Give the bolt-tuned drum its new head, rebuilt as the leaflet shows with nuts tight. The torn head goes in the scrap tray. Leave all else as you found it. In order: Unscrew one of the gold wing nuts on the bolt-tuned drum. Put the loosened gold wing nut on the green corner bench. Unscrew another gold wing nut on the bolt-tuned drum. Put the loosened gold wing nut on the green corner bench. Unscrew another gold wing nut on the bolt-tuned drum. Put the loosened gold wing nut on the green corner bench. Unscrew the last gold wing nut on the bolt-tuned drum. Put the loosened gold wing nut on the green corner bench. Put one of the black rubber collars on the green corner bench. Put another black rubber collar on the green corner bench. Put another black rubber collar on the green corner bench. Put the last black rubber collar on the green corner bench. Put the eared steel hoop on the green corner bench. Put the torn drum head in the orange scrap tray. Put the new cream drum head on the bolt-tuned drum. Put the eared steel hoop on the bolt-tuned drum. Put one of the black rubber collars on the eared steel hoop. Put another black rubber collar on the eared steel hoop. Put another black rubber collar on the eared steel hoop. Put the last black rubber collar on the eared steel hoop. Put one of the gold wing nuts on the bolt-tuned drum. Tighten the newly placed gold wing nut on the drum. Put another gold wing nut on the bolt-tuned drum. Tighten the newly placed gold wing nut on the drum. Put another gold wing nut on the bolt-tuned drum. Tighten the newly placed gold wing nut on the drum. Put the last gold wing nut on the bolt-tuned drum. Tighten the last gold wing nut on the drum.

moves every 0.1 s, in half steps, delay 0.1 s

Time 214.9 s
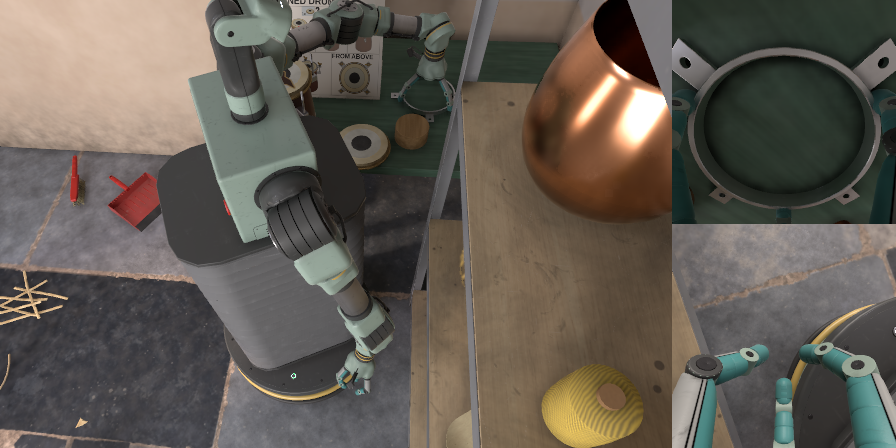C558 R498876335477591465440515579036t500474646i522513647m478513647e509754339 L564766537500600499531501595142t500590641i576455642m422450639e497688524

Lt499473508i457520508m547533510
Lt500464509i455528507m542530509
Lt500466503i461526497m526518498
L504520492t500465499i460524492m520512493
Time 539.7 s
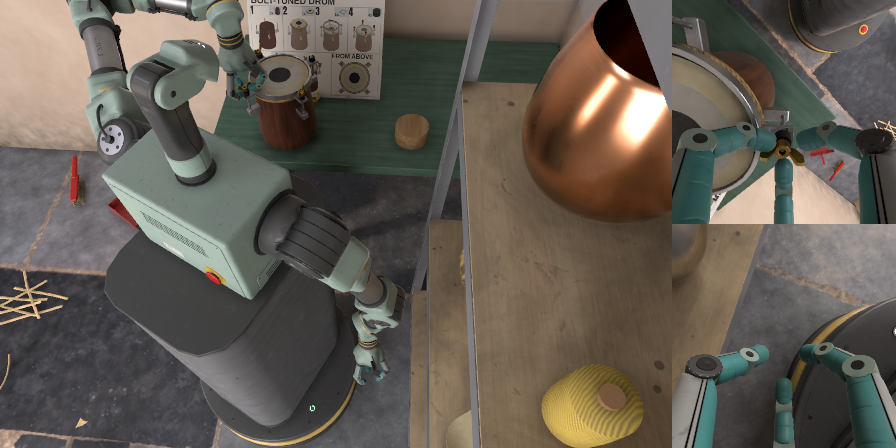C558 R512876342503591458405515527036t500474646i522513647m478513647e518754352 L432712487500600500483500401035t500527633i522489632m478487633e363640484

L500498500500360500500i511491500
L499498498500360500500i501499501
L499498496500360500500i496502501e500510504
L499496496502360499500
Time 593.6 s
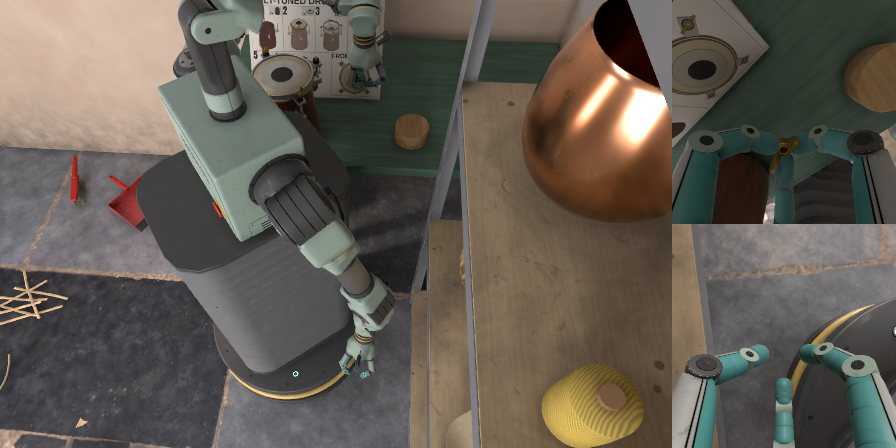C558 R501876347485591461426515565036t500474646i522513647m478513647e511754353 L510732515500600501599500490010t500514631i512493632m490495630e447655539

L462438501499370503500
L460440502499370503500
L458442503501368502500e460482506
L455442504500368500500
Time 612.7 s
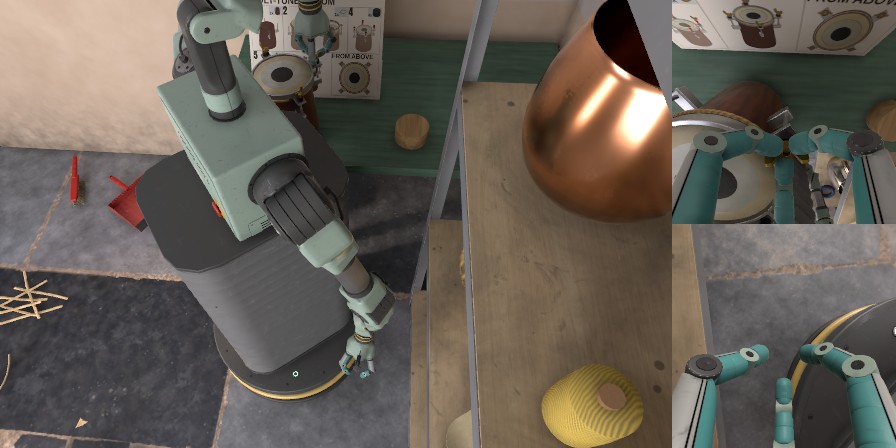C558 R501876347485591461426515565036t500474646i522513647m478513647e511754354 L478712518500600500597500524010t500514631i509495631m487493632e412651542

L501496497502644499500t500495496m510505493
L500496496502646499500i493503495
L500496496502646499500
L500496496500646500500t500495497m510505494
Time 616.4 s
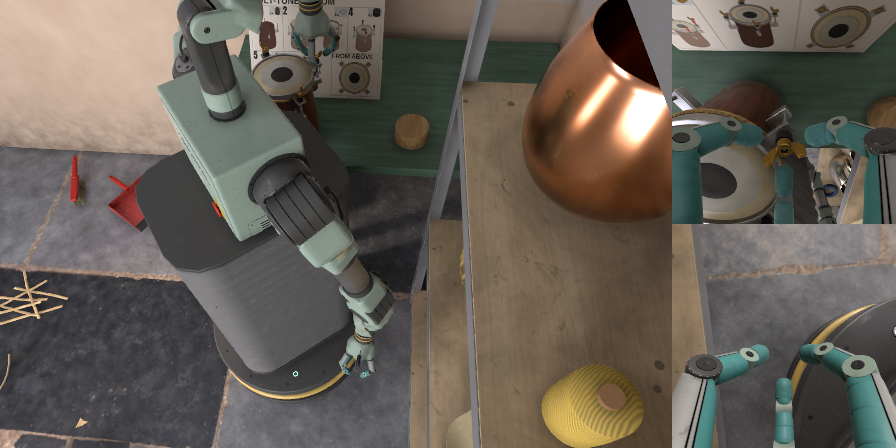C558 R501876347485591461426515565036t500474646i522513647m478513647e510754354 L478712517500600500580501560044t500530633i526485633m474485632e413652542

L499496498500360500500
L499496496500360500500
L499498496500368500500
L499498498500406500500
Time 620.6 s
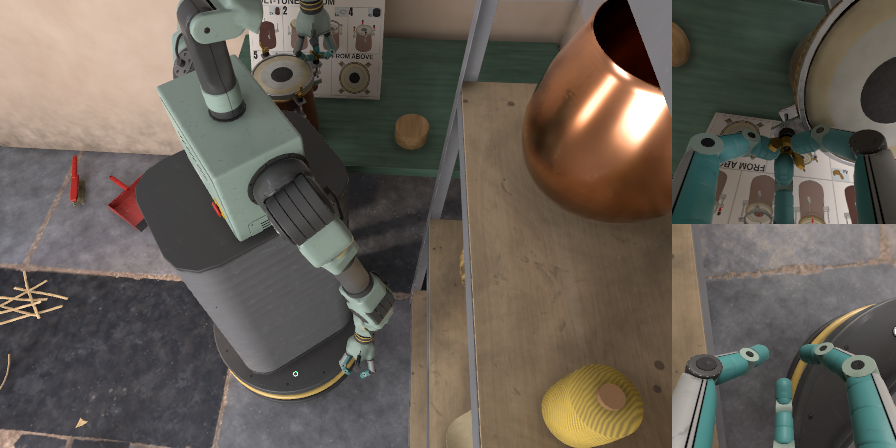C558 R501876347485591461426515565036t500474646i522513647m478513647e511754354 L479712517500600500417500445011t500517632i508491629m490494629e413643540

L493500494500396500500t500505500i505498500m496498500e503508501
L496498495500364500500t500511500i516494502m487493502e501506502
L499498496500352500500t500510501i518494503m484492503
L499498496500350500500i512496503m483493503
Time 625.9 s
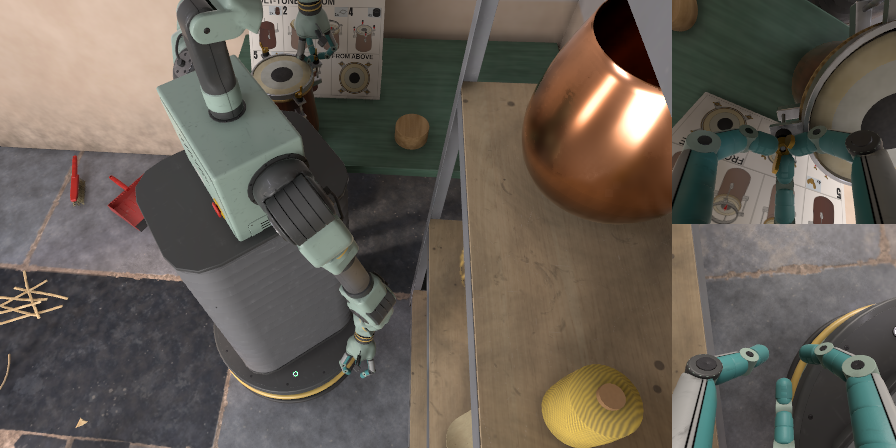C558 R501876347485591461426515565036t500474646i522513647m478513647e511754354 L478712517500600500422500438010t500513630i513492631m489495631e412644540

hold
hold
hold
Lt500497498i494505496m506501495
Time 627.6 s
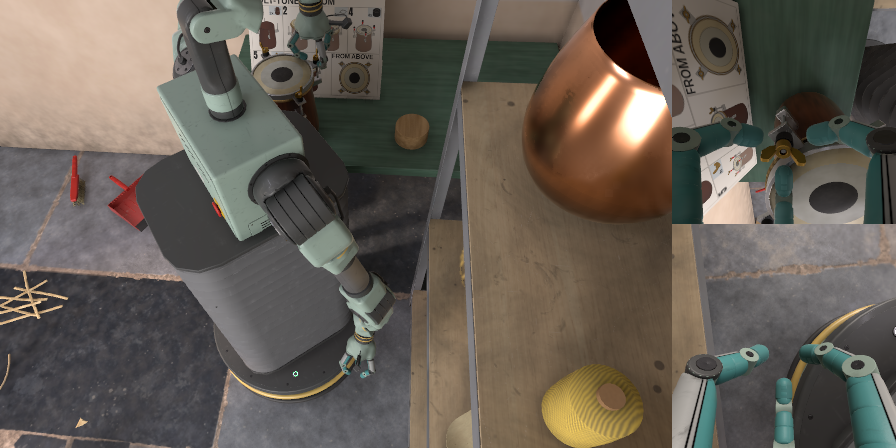C558 R501876347485591461426515565036t500474646i522513647m478513647e510754354 L478712517500600500558500419044t500531633i525485632m474485633e413647541

L499498496500362500500
L499498496500360500500e504506500
L499498498500360500500
L499496498500360500500
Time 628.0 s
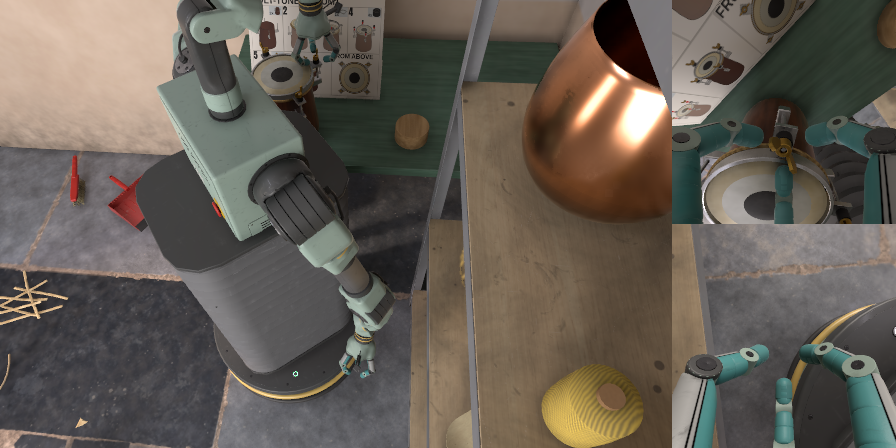C558 R501876347485591461426515565036t500474646i522513647m478513647e511754354 L478712517500600500599500489044t500530633i526485632m474485633e413649542

L499496498500360500500
L499498498501360502500
L499498498501362502500
L499498498501362502500
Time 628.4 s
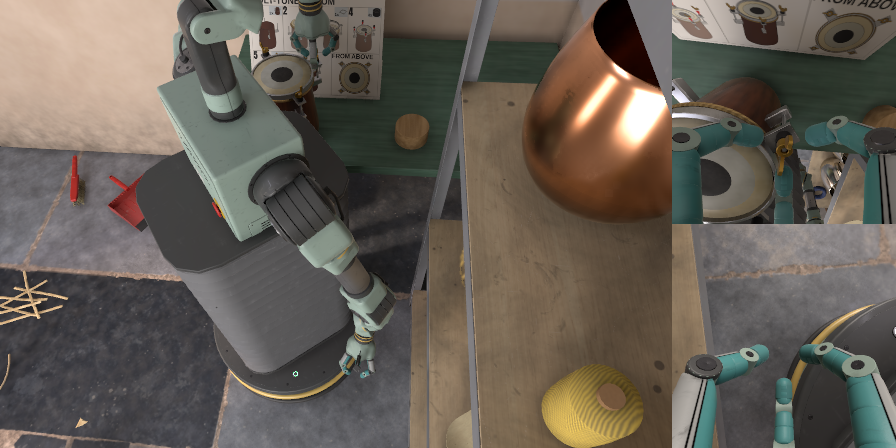C558 R501876347485591461426515565036t500474646i522513647m478513647e511754354 L478712517500600500574500567044t500530633i526485632m474485633e413652542

L499498496500362500500e503508501
L499498496500368500500
L499496496502408499500
L499496498500452500500
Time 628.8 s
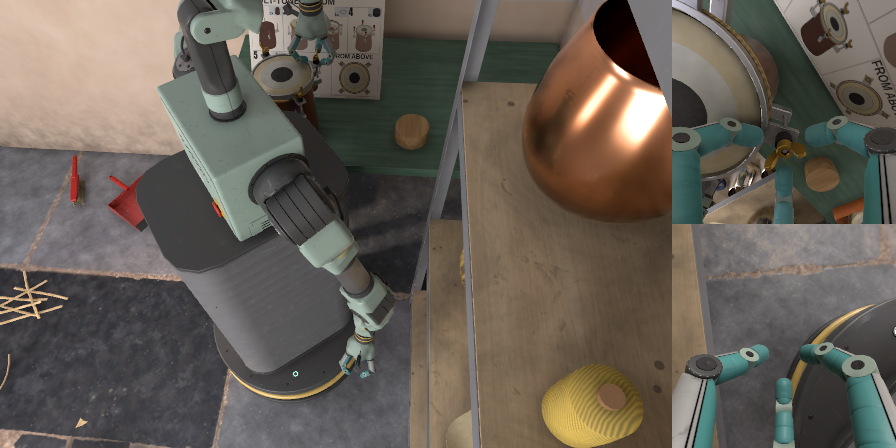C558 R501876347485591461426515565036t500474646i522513647m478513647e511754354 L478712517500600499502501600044t500530633i526485632m474485633e413654543

hold
hold
hold
L499496496502494499500t500494500i497502500m504502500
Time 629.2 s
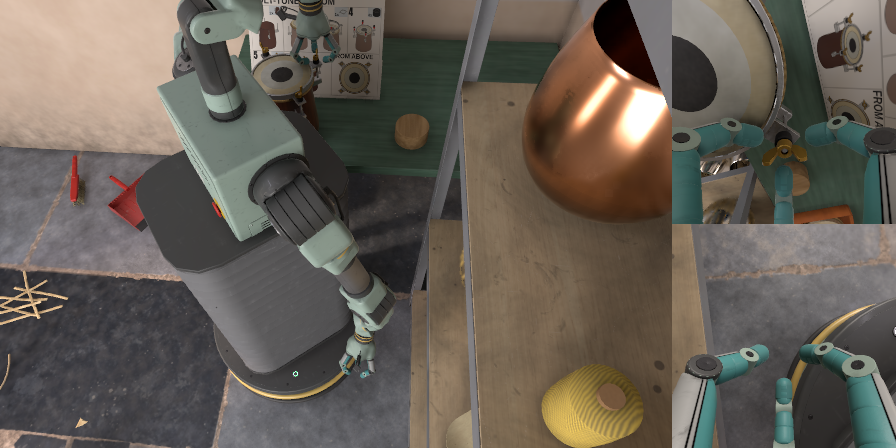C558 R501876347485591461426515565036t500474646i522513647m478513647e511754354 L478712517500600499490501600044t500530633i526485632m474485633e413654543

L497496497502488499500t500487500i490506500m510506500
L497496497502482499500t500487500m510506500
L497496497500482500500t500490500i490506500m511506500
L499498496500482500500t500502499i498501499m502501499
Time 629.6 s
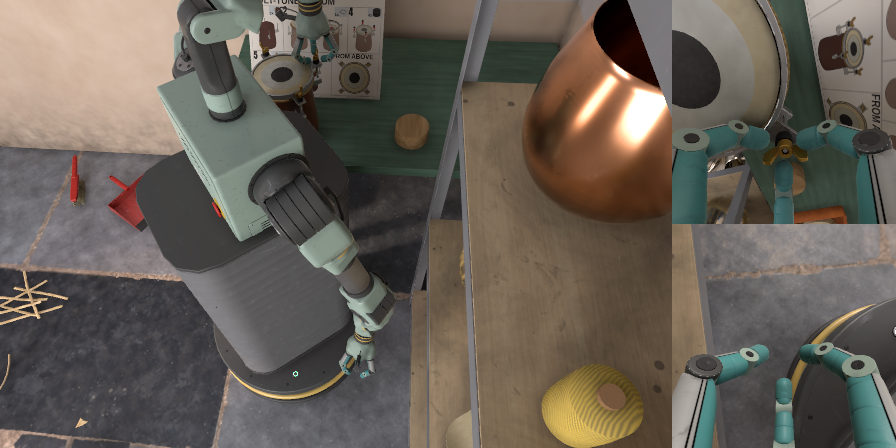C558 R501876347485591461426515565036t500474646i522513647m478513647e511754354 L478712517500600500483500599023t500518633i517490632m482490633e413654543

Lt500496496i491505494m510506494
L499498498500530500500t500488491i483510487m517510486
L499496498500576500500t500483489i478512482m522513481
L500496500500610500500t500489493i486507490m516509487
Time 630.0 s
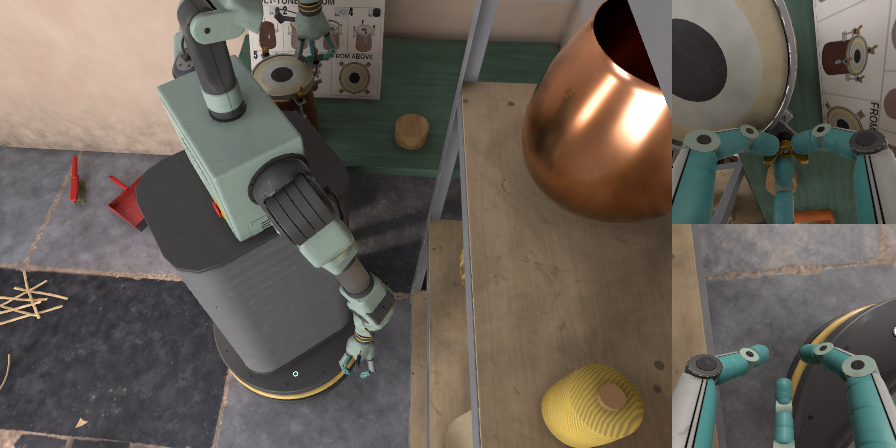C558 R501876347485591461426515565036t500474646i522513647m478513647e511754354 L478712517500600500486500599011t500515630i510496629m488493631e412654543

L500496500502622499500t500492495i489504492m515508489
L502496499502624499500t500491493i487505490m517509486
L502496499500626500500t500490493i486506489m518510485e503482497
L502496499500624500500t500489492i485507488m519511484
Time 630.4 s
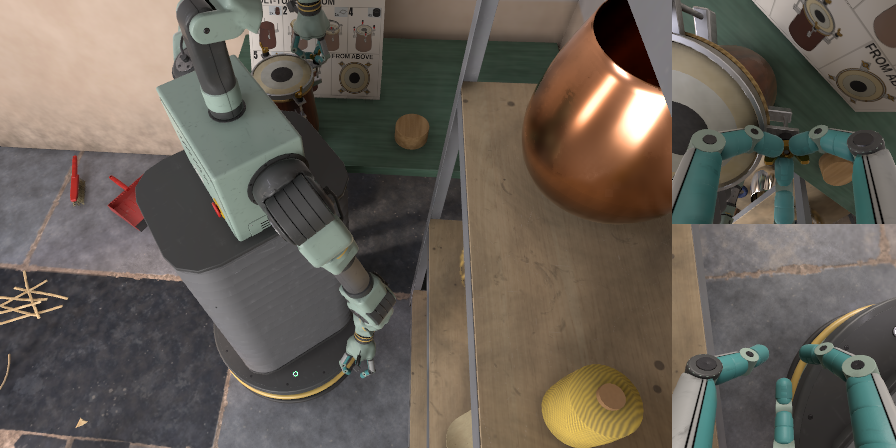C558 R501876347485591461426515565036t500474646i522513647m478513647e511754354 L478712517500600500555500583010t500514630i510496629m487493631e412652542

L502496499500624500500i485506488m519510484
L503498497502618499500m518510485
L503498497502612499500t500490493i486506489
L503496497500606500500
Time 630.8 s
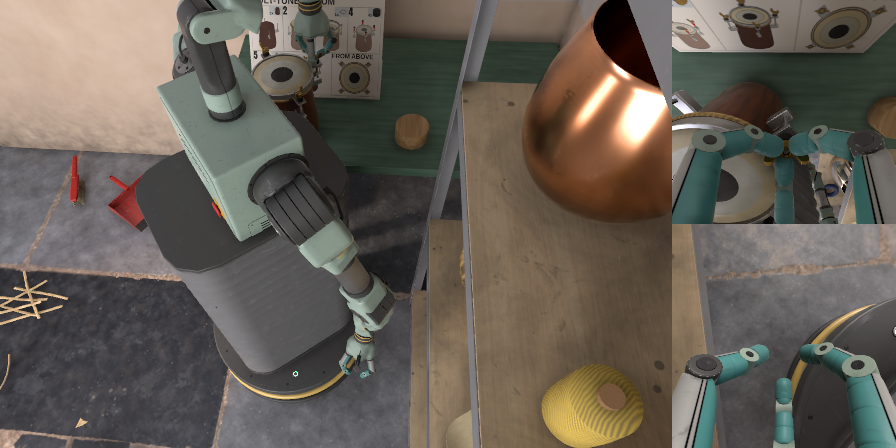C558 R501876347485591461426515565036t500474646i522513647m478513647e511754354 L478712518500600500597500525010t500514630i510496629m487493631e412650542

L502496495500604500500t500491493m517509486
L502496495500604500500i487505490e503482497
L500496496500604500500t500491494m517509487
L500496496500604500500t500492494
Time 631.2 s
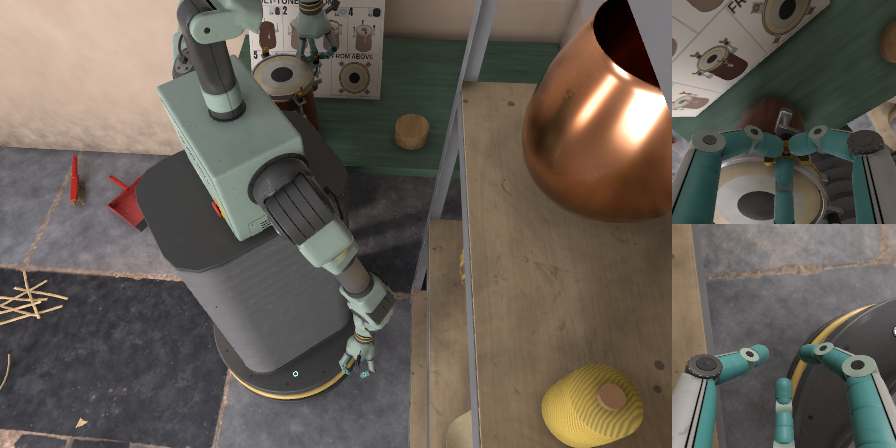C558 R501876347485591461426515565036t500474646i522513647m478513647e511754354 L478712518500600500593500463010t500514630i510496629m487493631e413648542

L500498494500604500500
L500498494500604500500i489505491m517507487
L500498494500600500500
L497498492500570500500i491506492m518506488
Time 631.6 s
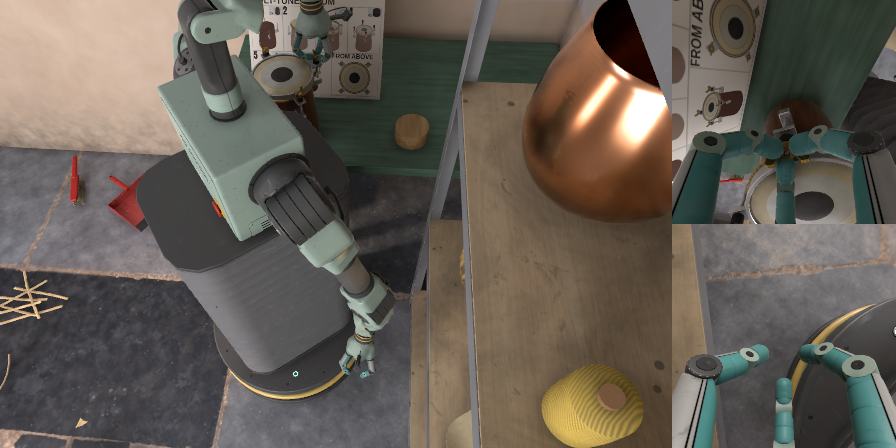C558 R501876347485591461426515565036t500474646i522513647m478513647e511754353 L479712518500600500554500416010t500514631i508495629m485494631e413647541

hold
L493498494500510500500m517506488
hold
hold
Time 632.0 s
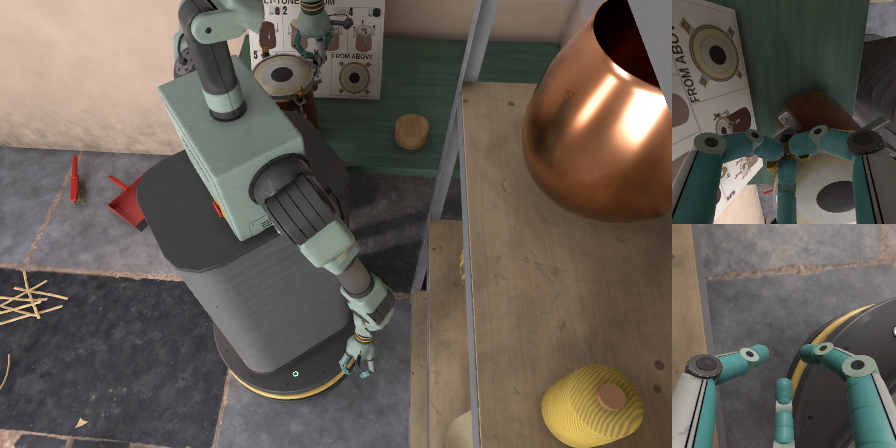C558 R501876347485591461426515565036t500474646i522513647m478513647e511754353 L479712518500600500534500406010t500514631i507494629m484495631e413646541

L493498494500530500500
L495498493500554500500
L493498494500554500500
hold
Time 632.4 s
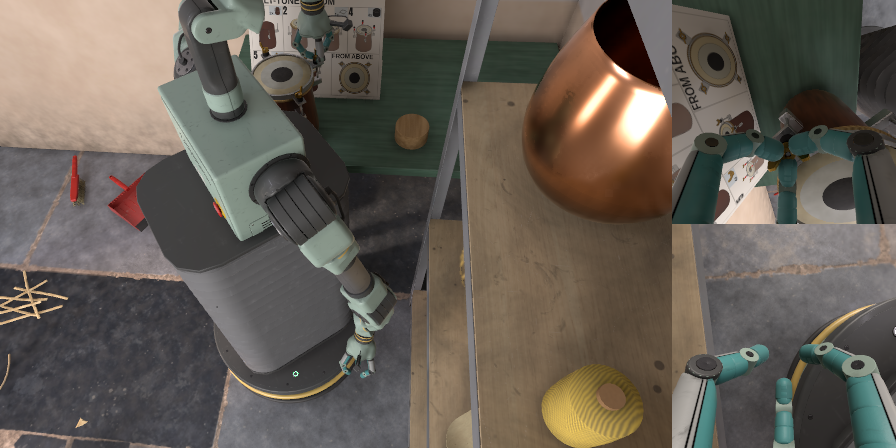C558 R501876347485591461426515565036t500474646i522513647m478513647e511754353 L480712518500600500515500401010t500514631i506494628m484495631e413646541

hold
hold
hold
L492498495500528500500
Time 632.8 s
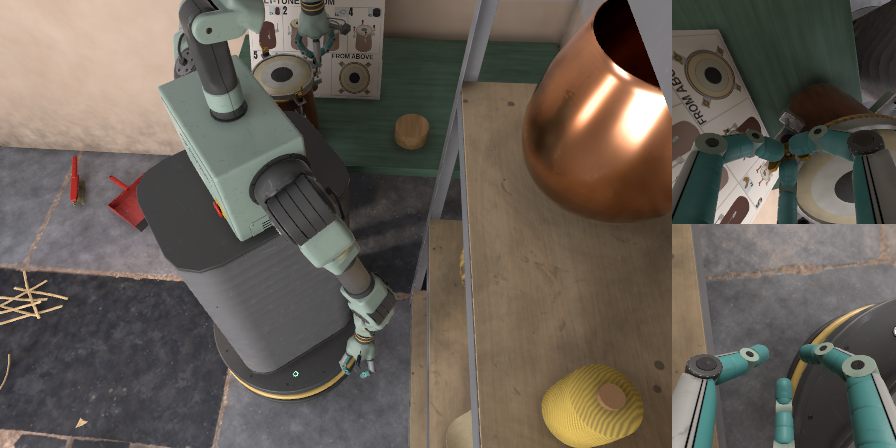C558 R501876347485591461426515565036t500474646i522513647m478513647e511754353 L480712517500600500508500400010t500514631i506495628m484495631e413646541

L492498495500550500500
L492498495500550500500t500493495i494506494m518505489
hold
hold
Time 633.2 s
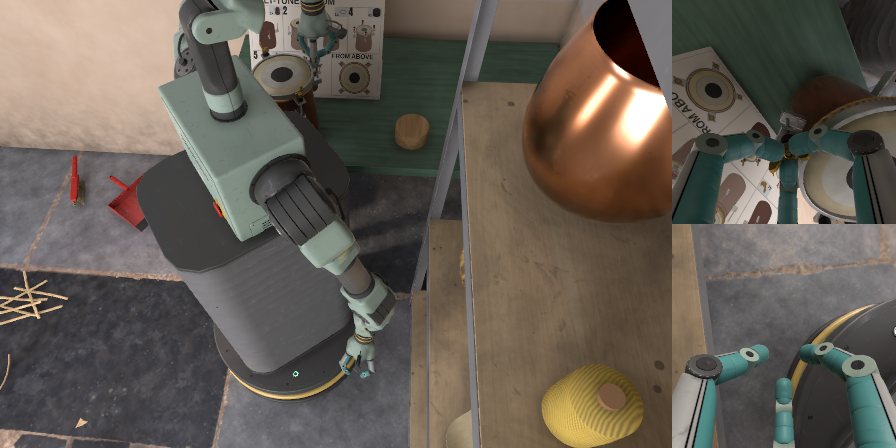C558 R501876347485591461426515565036t500474646i522513647m478513647e511754353 L480712517500600500484500401010t500514631i506495628m483496632e413646541

hold
Lt500495496i496504496m514504492
L492496496t500498499i498501499m505501498
Lt500501500i501500500m499500500
Lt500502500i502499500m498499500
Lt500504500i504498500m498498500
Lt500505500i504497501m497498500
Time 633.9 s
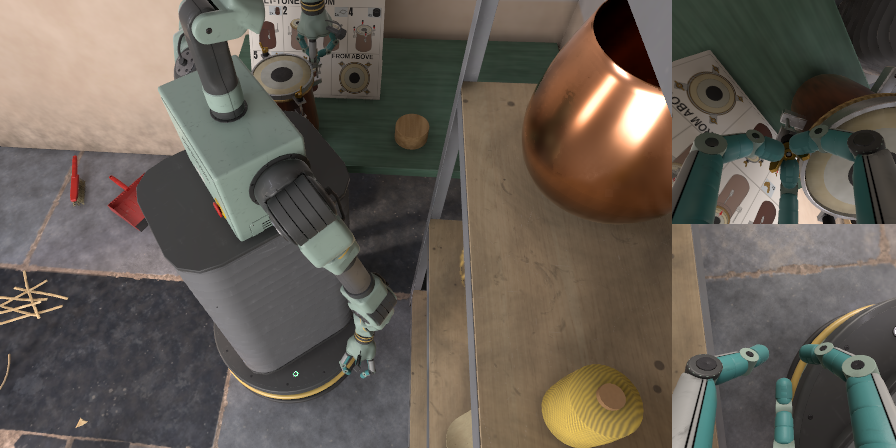C558 R501876347485591461426515565036t500474646i522513647m478513647e511754353 L480712517501600500483500401013t500515631i507494628m481495632e413645541

Lt500514501i515492502m491491500
Lt500523506i522489510m485487509
Lt500529509i520490510m489489507
L492498496t500522507i514493508
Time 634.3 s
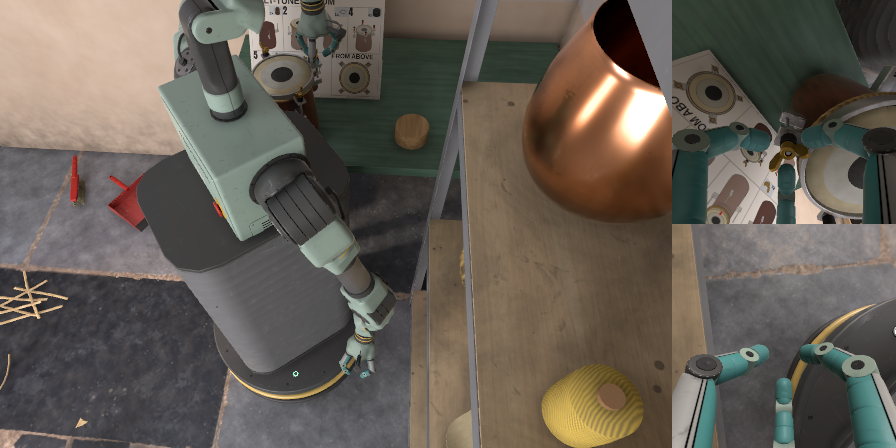C558 R501876347485591461426515565036t500474646i522513647m478513647e511754354 L479712517500600500483500401052t500537636i526484637m469484639e413646541

Lt500504503e506494498
Lt500500502
Lt500498501
Lt500496499
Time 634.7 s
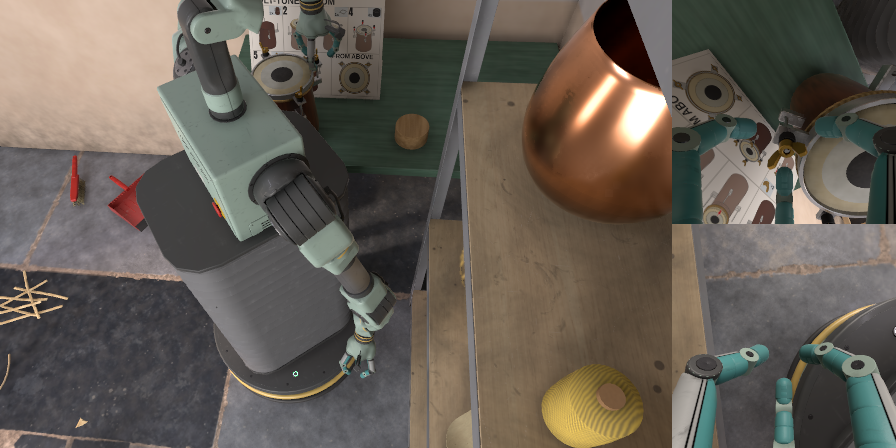C558 R501876347485591461426515565036t500474646i522513647m478513647e511754354 L479712517500600499484500401060t500540639i532481640m467482639e413645541

Lt500496497
Lt500496497
L497496499
Lt500501502
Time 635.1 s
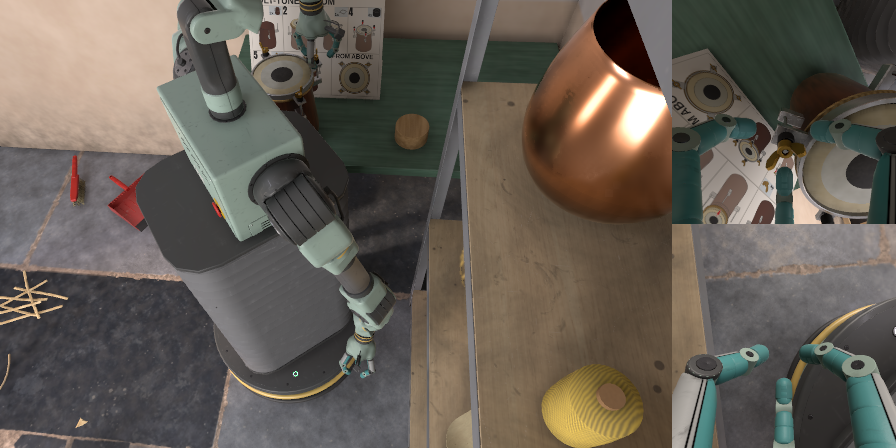C558 R501876347485591461426515565036t500474646i522513647m478513647e511754354 L479712517500600500483500401057t500535636i532481640m467482639e413645541

L499494498t500502503
Lt500502503
L499494496t500502502
hold
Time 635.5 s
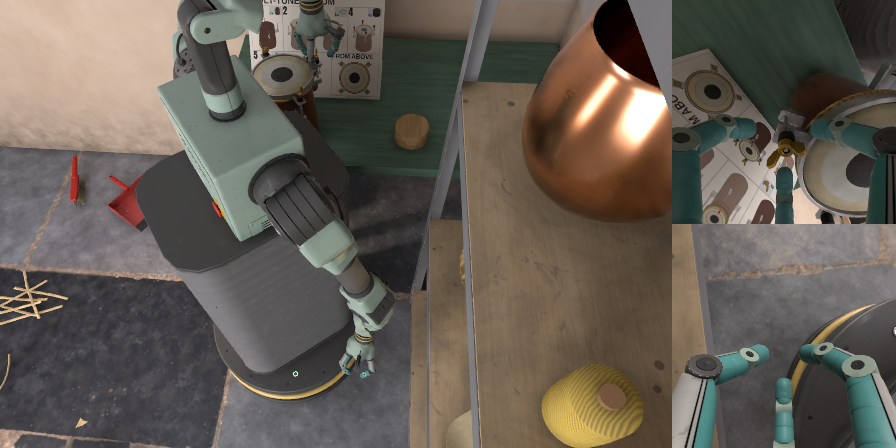C558 R501876347485591461426515565036t500474646i522513647m478513647e511754354 L479711517500600500484500401058t500537639i532481640m467482639e413645541

L499494496t500502501
L499486496t500502501
L499474496
L499460498
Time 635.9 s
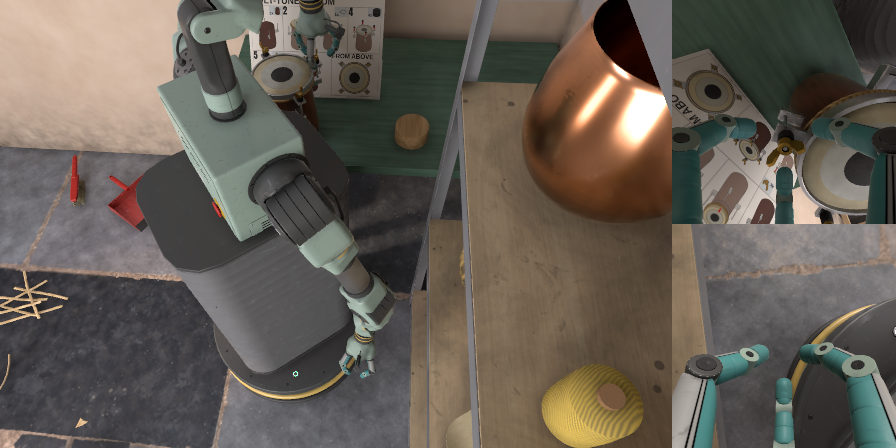C558 R501876347485591461426515565036t500474646i522513647m478513647e511754354 L479710517500600500484500401060t500539640i532481640m467482639e413644541

L501450497t500500499
L508440497t500499499
L518434496
L526430495
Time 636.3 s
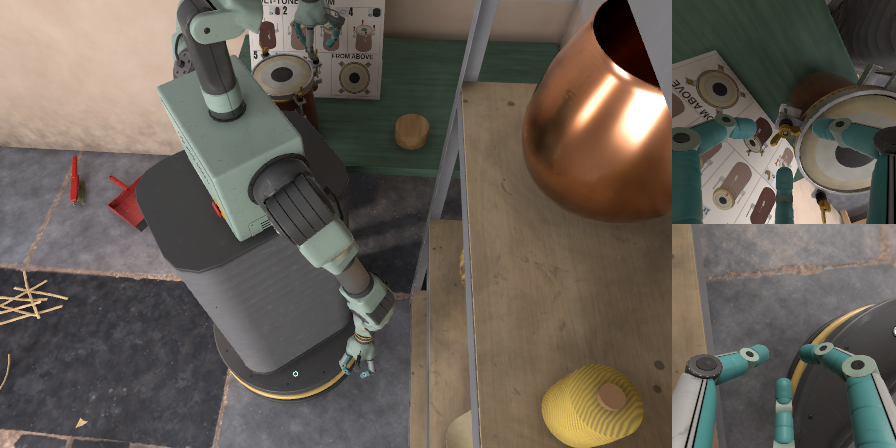C558 R501876347485591461426515565036t500474646i522513647m478513647e511754354 L480700517500600500484500401059t500538639i532481640m467482639e413640539

L530430493
L530434493
L528438494
L526446495
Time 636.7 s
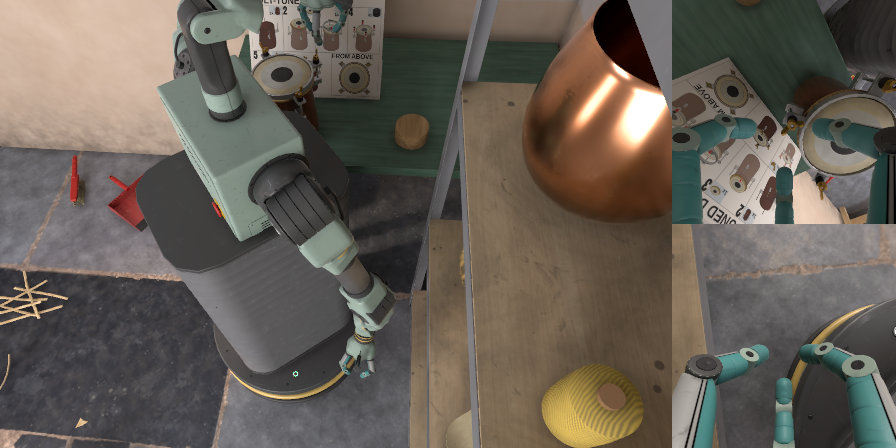C558 R501876347485591461426515565036t500474646i522513647m478513647e511754354 L485689516500600500483500401059t500538639i532481640m467482639e418633537

L524452495
L520460497
L518466496
hold
